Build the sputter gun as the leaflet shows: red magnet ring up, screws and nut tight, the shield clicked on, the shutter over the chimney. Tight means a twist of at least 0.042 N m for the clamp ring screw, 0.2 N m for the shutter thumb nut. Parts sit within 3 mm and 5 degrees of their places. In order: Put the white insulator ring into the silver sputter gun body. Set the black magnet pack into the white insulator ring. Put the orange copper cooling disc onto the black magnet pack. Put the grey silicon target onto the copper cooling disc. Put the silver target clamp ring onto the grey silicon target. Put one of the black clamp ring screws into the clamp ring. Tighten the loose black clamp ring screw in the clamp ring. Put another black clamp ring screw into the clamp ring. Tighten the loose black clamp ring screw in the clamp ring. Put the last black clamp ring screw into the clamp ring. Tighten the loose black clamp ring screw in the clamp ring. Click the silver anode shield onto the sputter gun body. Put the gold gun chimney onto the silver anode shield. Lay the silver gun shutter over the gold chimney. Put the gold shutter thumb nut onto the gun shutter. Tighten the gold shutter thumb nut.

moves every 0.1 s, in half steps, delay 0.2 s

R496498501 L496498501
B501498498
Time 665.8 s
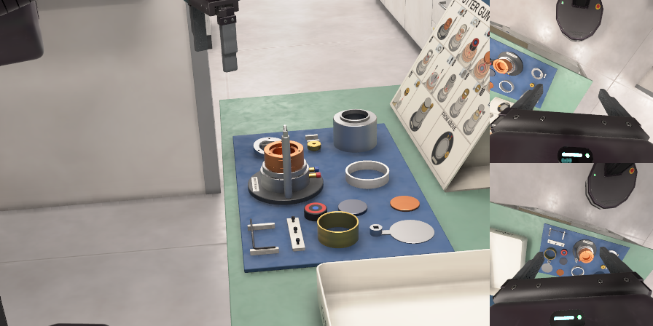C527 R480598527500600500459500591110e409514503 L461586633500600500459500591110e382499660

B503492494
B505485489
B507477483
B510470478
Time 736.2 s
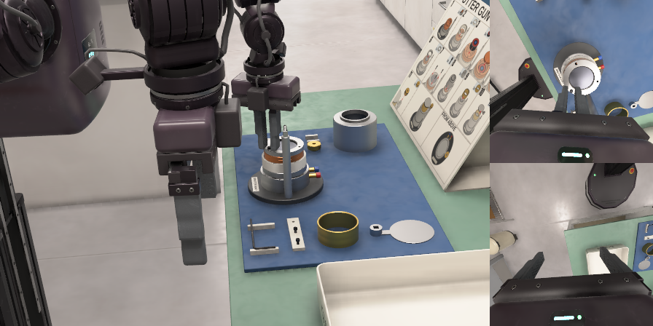C527 R482598403500600500503500600110e407514412 L499649552500600500596500470012e482552619

L498500502500384500500
L498500502500386500500e501508504
L498500502500386500500e502494498
L498500502500384500500e502498498
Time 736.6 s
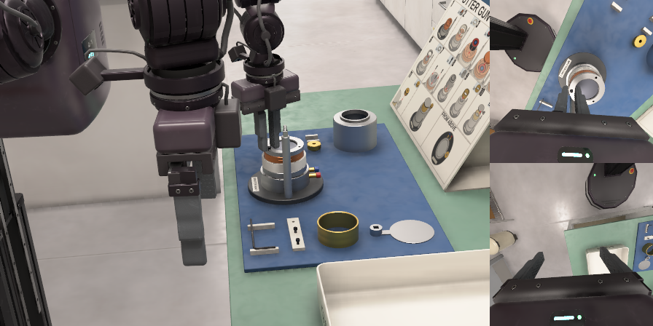C527 R482598403500600500503500600110e407515412 L498649552500600500583500556012e482552619

L498500500500410500500
L496500501500458500500
hold
L498498502
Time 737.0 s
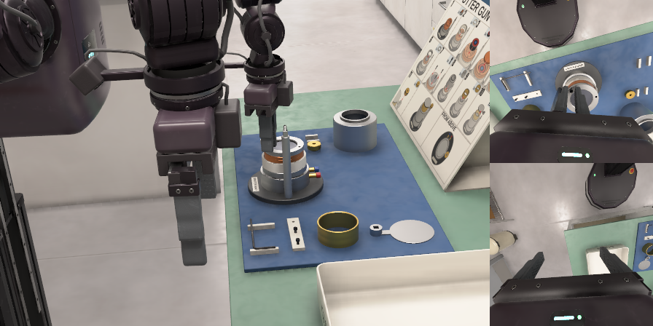C527 R482598403500600500503500600110e407514412 L499649552500600500525500597012e482553619

hold
L498500502500502498488
hold
L497500503500500500500
hold
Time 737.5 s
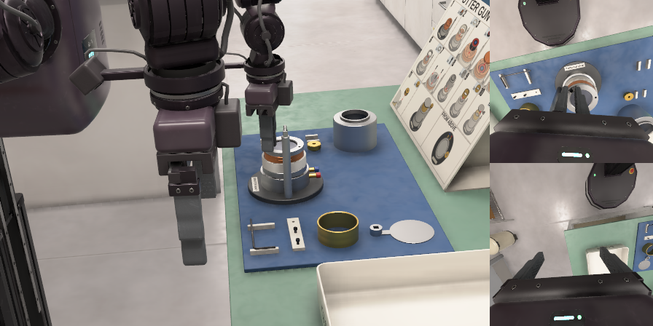C527 R482598403500600500503500600110e407514412 L499649552500600500524500597012e482553619

hold
L498498502
hold
hold
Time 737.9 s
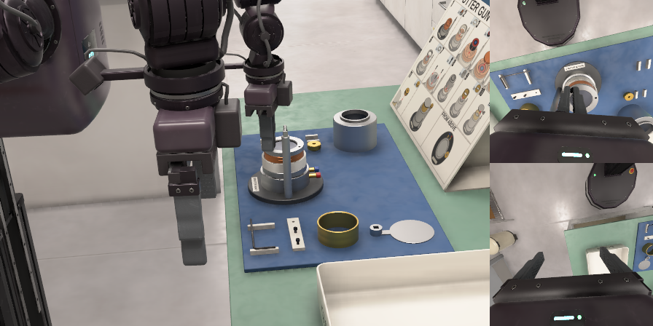C527 R482598403500600500503500600110e407514412 L498649552500600500524500597005e482553619

L498498502500524500500e501492496
L498498502500568500500
L498498502500598500500e501484494
L498498502500606500500
L498498502500608500500e500482492
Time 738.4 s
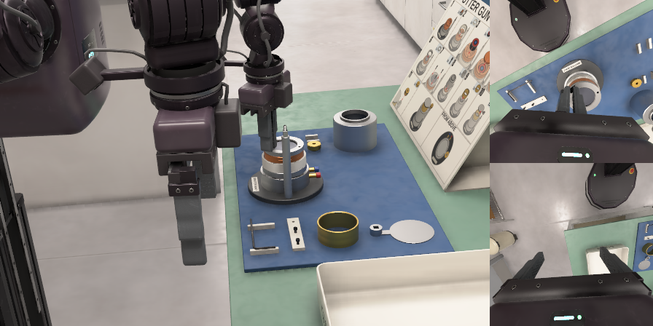C527 R482598403500600500503500600110e407514412 L498649552500600500556500583005e482552618

L498498502500608500500
L498498502500606500500
L498498500500606498500e500480490
L498498500500608498500
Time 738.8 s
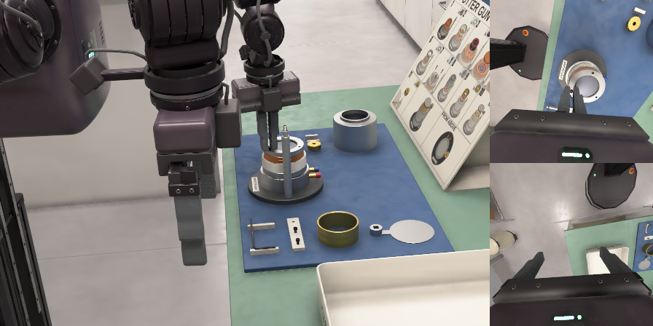C527 R482598403500600500503500600110e407514412 L499649552500600500599500515005e482548617

L498498500500608500500
L497498503500606500500e499480488
L497498503500606500500
L497498503500606500500
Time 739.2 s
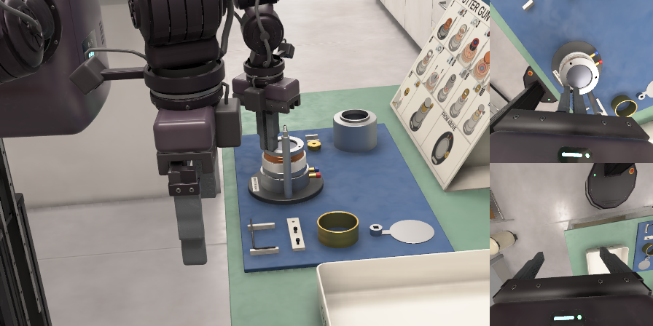C527 R482598403500600500503500600110e407514412 L499649552500600500578500437005e482544615

L497498503500608500500e499480488
L497498503500608500500
L497498503500606500500e500502500
L497498503500606500500
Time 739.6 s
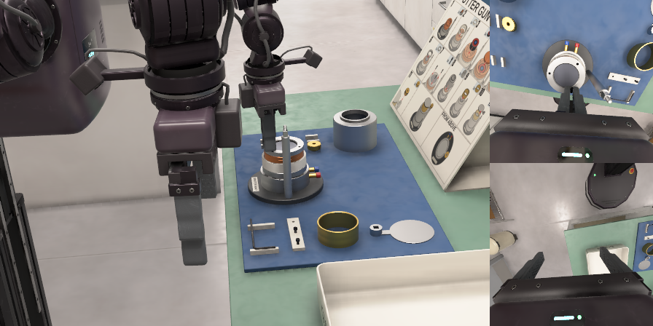C527 R482598403500600500503500600110e407514412 L499649552500600500506500400005e481540613

L497498503500608500500e502504500
L497498503500608500500
L497498503500606500500
L497498503500606500500e502504500
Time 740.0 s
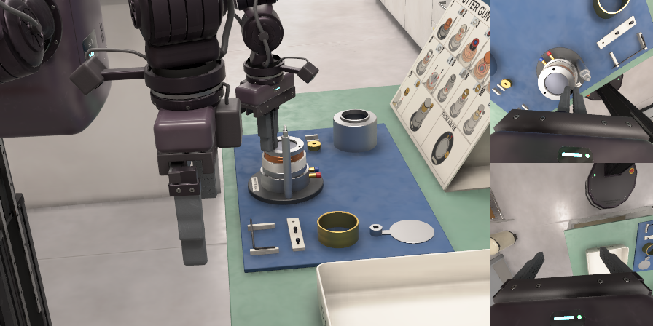C527 R482598403500600500503500600110e407514412 L499649552500600500430500428005e481540613

L497498503500608500500
L497498503500608500500e501498496
L498498502500606500500e502508502
L498498502500606500500
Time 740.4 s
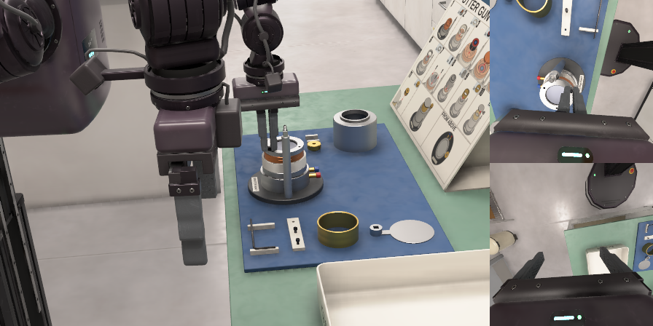C527 R482598403500600500503500600110e407514412 L499649552500600500400500503005e481539613

L499498504500606500500
L499498504502608500500
L498496502502608498500
L498496502500582498500
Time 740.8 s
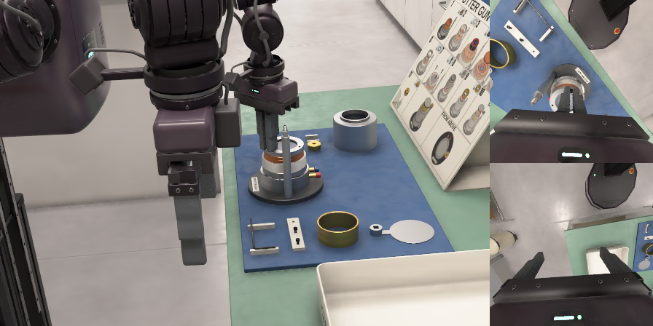C527 R482598403500600500503500600110e407514412 L498649552500600499427500568005e481539612

L498496502500538500500
hold
hold
L498496502500500500510
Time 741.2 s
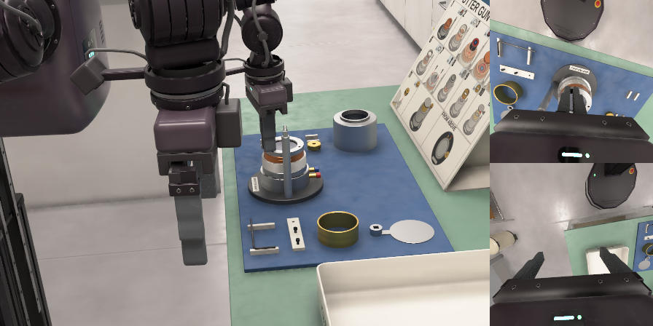C527 R482598403500600500503500600110e407514412 L498649552500600500477500597005e481536611

L498496502500500500507
hold
hold
L497500503500492500500
L497500503500450500500
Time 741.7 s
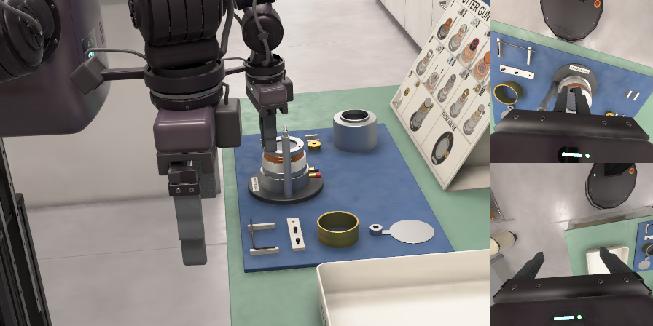C527 R482598403500600500503500600110e407514412 L499649552500600500477500597012e481536610

L498498502500406500500
L498498502500388500500e502518510
L498500502500386498500
L498500500500386498500
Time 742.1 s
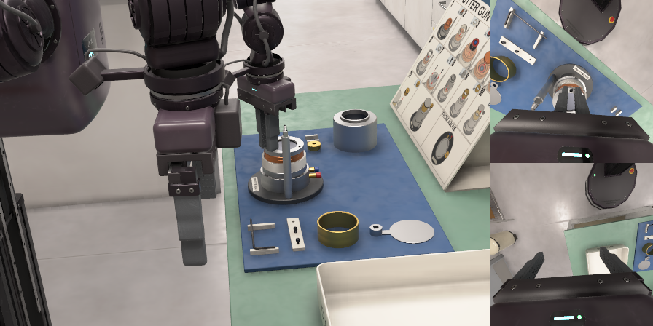C527 R482598403500600500503500600110e407514412 L499649552500600500434500575012e481538612

L496500501498384500500
L498498502498384500500e502518508
L498498502500386500500
L498500502500386500500
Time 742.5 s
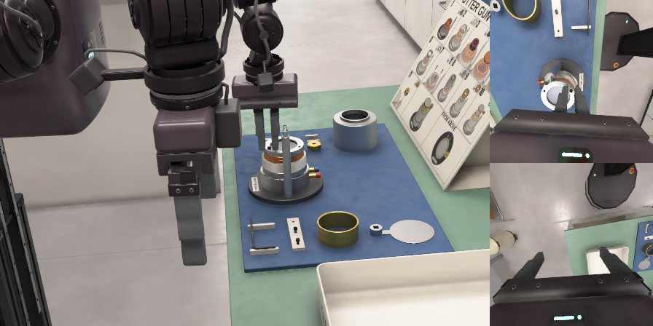C527 R482598403500600500503500600110e407514412 L498649552500600500400500495012e481543615

L498500502500384500500
L497500503500384500500e503518503
L498500502500384500500
L498498502500386500500
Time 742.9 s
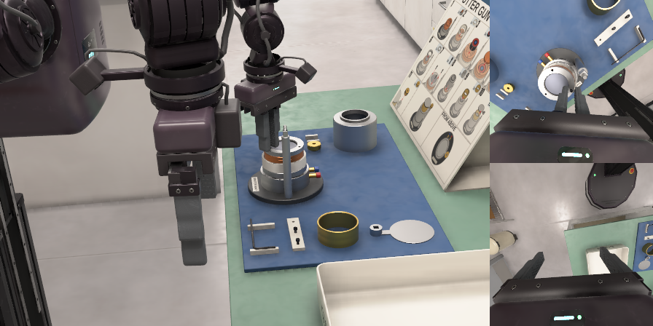C527 R482598403500600500503500600110e407514412 L499649552500600500441500420012e482547617

L498498500500386500500e501514506
L496500501500384500500
L498500500500384500500
L498500502500386500500e502500498
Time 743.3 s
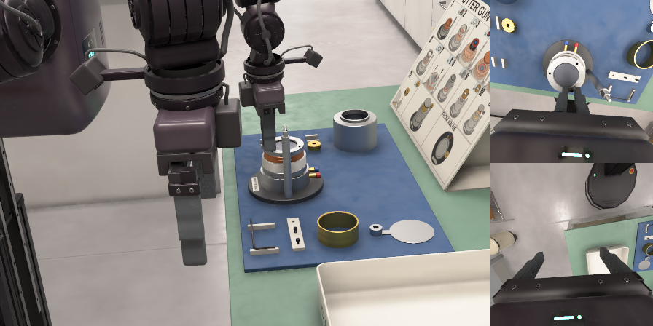C527 R482598403500600500503500600110e407514412 L499649552500600500525500403012e482551618

L498498502500386500500e501486494
L497498503500384500500
L497500503500384500500e501512504
L498500502500386500500e502496498
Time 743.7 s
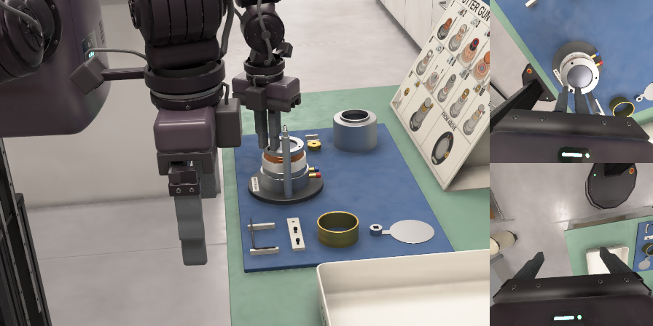C527 R482598403500600500503500600110e407514412 L499649552500600500591500459012e482552619

L498498502500384500500e501490496
L498498500500384500500
L498500500500384500500e502502500
L498500502500386500500e502496498
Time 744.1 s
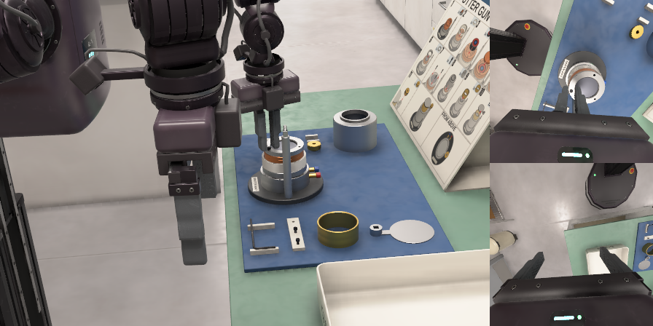C527 R482598403500600500503500600110e407514412 L498649552500600500589500545012e482552619

L497500503500394500500e500500502
L497500503500434500500
L498500502500478500500
hold
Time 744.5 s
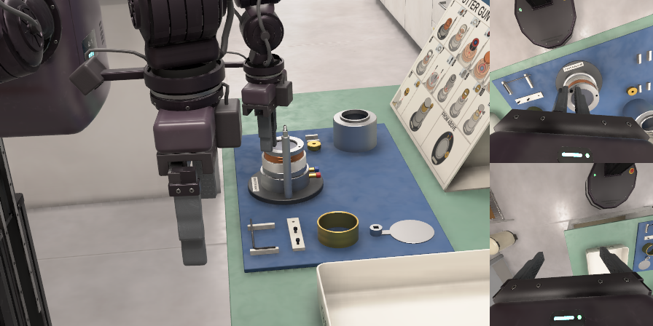C527 R482598403500600500503500600110e407514412 L498649552500600500529500596012e482552619

hold
L498498500500500500488
hold
hold
hold
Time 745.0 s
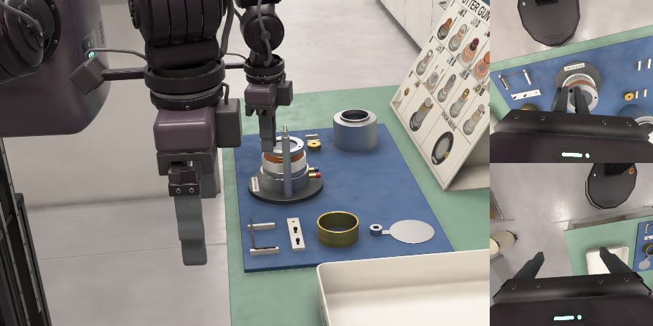C527 R482598403500600500503500600110e407514412 L499649552500600500524500597012e482553619

L497500503
hold
L497500503498508500500
L497500503498550500500
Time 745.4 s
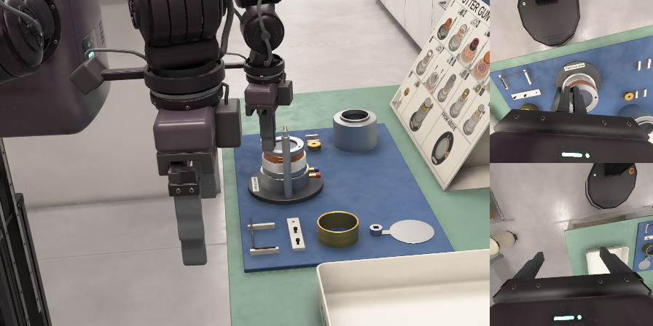C527 R482598403500600500503500600110e407514412 L499649552500600500524500597005e482553619

L497500503500594500500e501486494
L497500503502612500500
L497500503502614500500e502480491
L497500503500614500500
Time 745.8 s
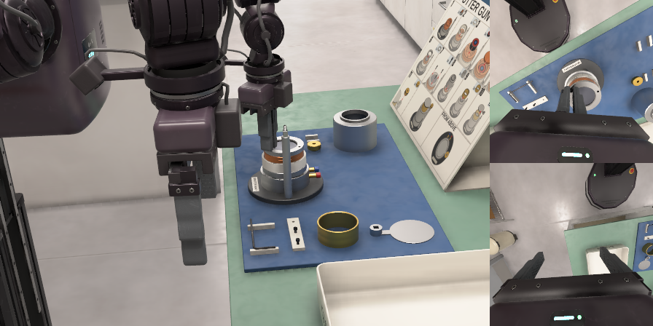C527 R482598403500600500503500600110e407514412 L499649552500600499559500581005e482551619

L497500503500616500500
L497500503500616500500e501482487
L497500503500614500500
L497500503500614500500e501480485
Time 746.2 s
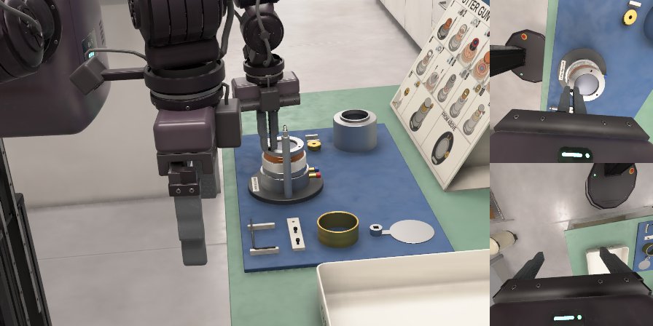C527 R482598403500600500503500600110e407514412 L499649552500600500600500505005e482548617

L497500503500616500500
L497500503500616500500
L497500503500614500500e499478486
L497500503500616498500
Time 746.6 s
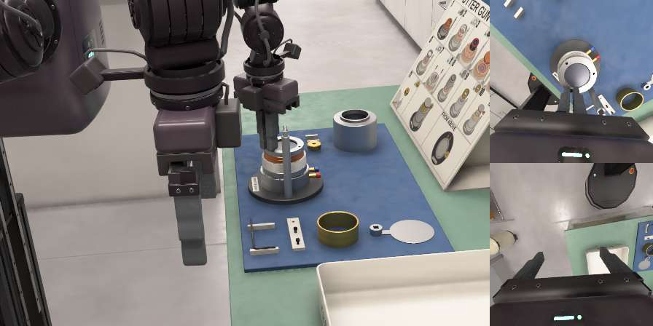C527 R482598403500600500503500600110e407514412 L499649552500600500567500426005e481543615

L497500503500616498500e501496496
L497500503500614500500
L497500503500614500500e501498496
L497500503500616500500e502508500
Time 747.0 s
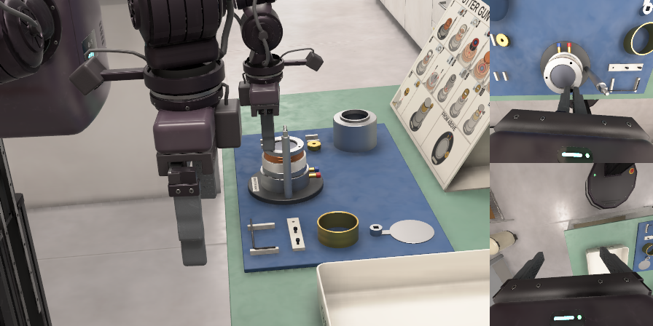C527 R482598402500600500503500600110e407514412 L499649552501600500484500401005e481540613

L497500503500616500500
L497500503500616500500e503504497
L497498503502616500500
L497498503500614500500
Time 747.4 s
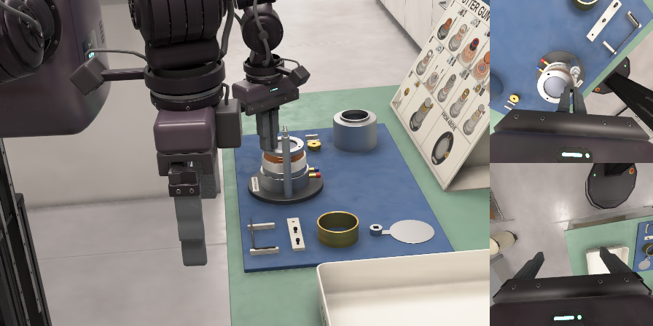C527 R482598403500600500503500600110e407514412 L499649552500600499413500450005e481539613

L497498503500614500500e500506502
L497498503500616500500
L497498503500616500500
L496498501500614500500
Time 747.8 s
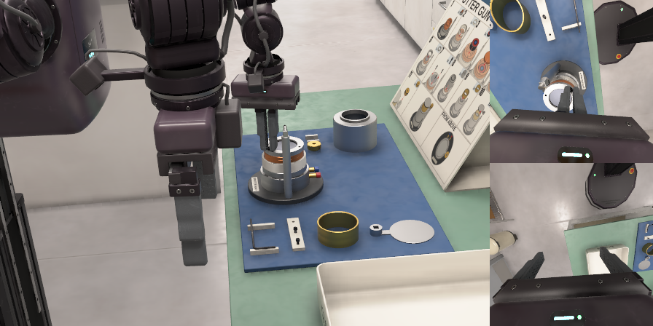C527 R482598402500600500503500600110e407514412 L499649552500600500407500536005e481539613

L497498503502606500500
L497498503500566500500
L497498503500522500500
hold
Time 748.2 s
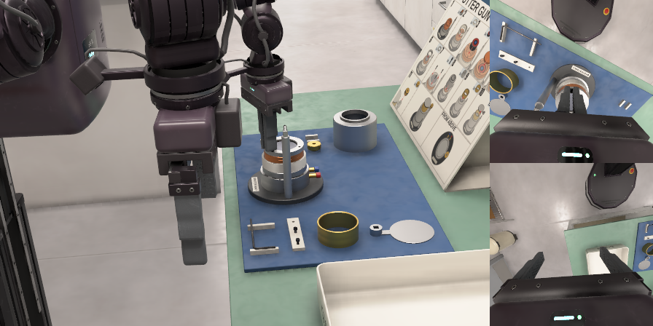C527 R482598403500600500503500600110e407514412 L499649552500600500467500594005e481536611

L497498503500500500500
hold
L497498503500500500510
L497498503500498500507
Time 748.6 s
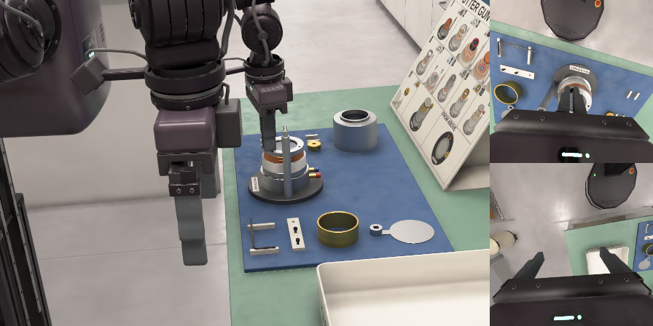C527 R482598403500600500503500600110e407514412 L499649552500600500477501597005e480536611

hold
hold
hold
hold
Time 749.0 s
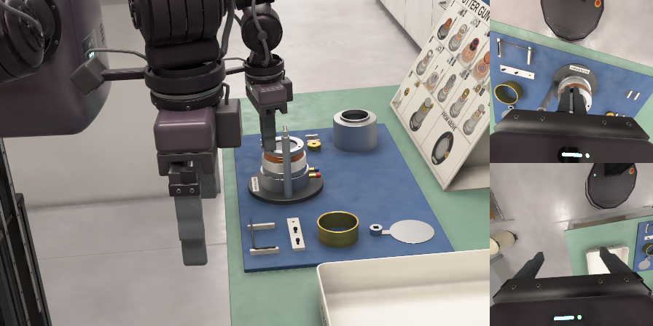C527 R482598403500600500503500600110e407514412 L499649552501600500477501597005e480536611

L500500500500492500500
L500500500500450500500
L500498500500406500500
L498498502500390500500
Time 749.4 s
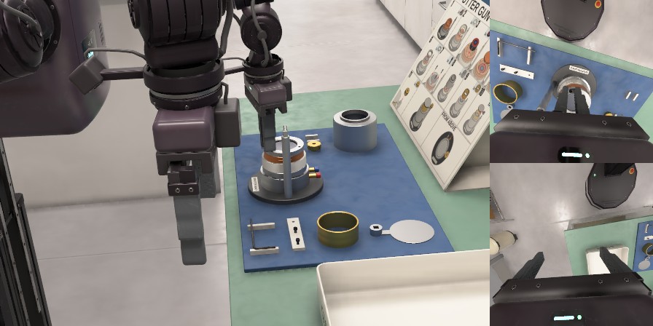C527 R482598403500600500503500600110e407514412 L498649552500600500474500597012e481536611

L497498503500386500500e504518507
L498498502498384500500
L498498502500386500500
L498500502500386500500
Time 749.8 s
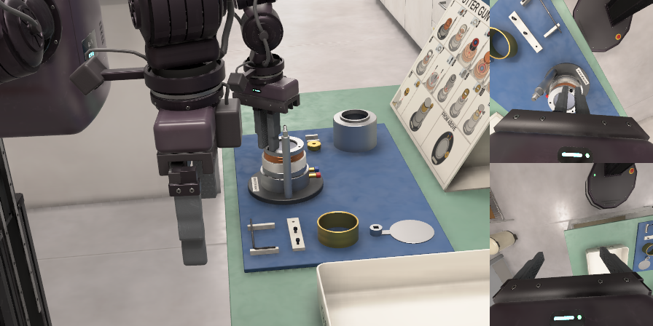C527 R482598403500600500503500600110e407514412 L498649552500600500413500549012e481540613

L498500500500386498500e502518510
L498500502500384500500
L498500502500384500500
L498500502500386500500e501512506
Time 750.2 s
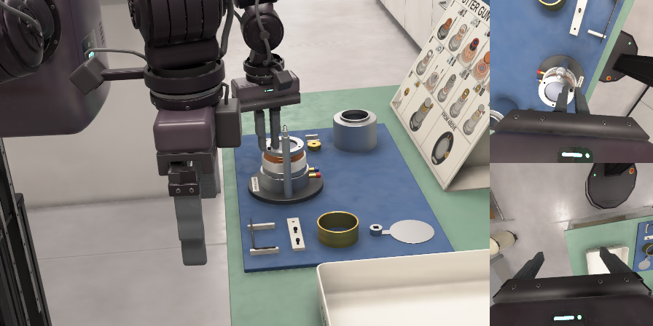C527 R482598403500600500503500600110e407514412 L498649552500600500407500464012e481545616

L498498500500386500500
L498498500500386500500
L497500503500386500500
L497500505500384500500e501516504
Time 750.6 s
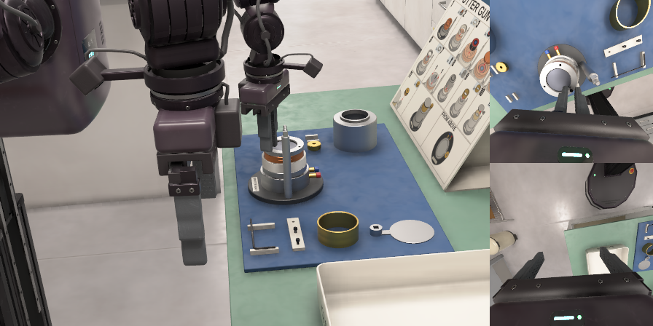C527 R482598403500600500503500600110e407514412 L499649552500600500470500405012e482549617

L498498502500384500500
L498498500500386500500e502504500
L498500500500386500500e502494498
L498500502500386500500
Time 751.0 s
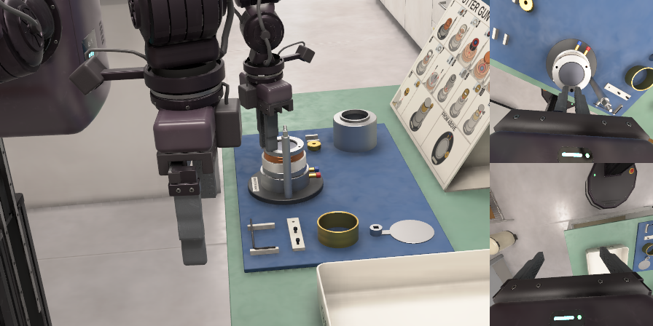C527 R482598403500600500503500600110e407514412 L498649552500600500555500417012e482553619

L498498502500386500500e500508502
L497500503500386500500e501490496
L497500503500384500500e501492496
L498498500500384500500
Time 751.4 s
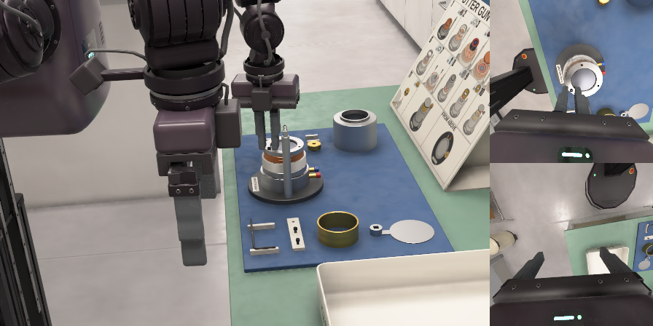C527 R482598403500600500503500600110e407514412 L499649552500600500599500490012e482553619

L498500500500386500500e502500500
L498500502498386500500e501492494
L498500502498394500500
L498500502500434500500
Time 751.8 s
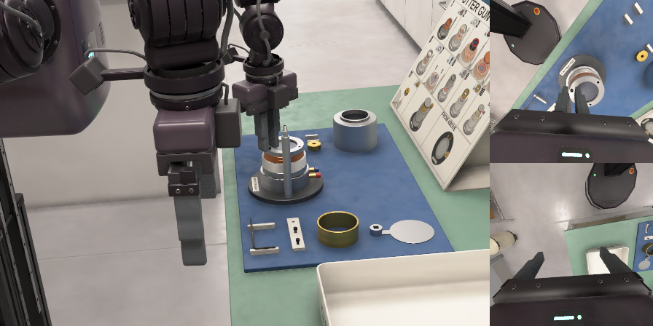C527 R482598403500600500503500600110e407514412 L498649552500600500570500571012e482552619

L498500502500476500500
hold
hold
L497498503500502500488
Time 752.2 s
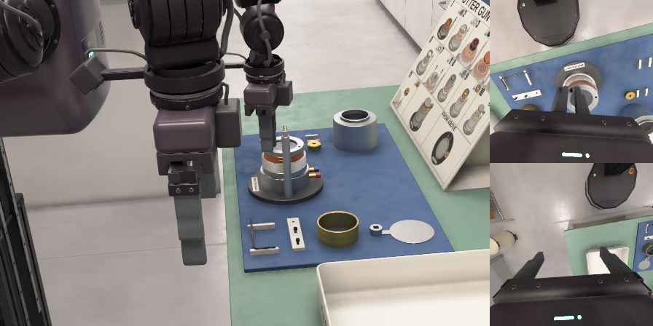C527 R482598403500600500503500600110e407514412 L499649552500600500526500597012e482553619

hold
hold
hold
hold
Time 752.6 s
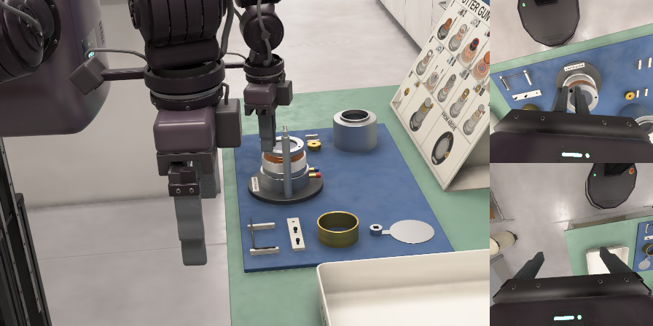C527 R482598403500600500503500600110e407514412 L498649552500600500526500596012e482553619

hold
hold
hold
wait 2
L498500502500508500500
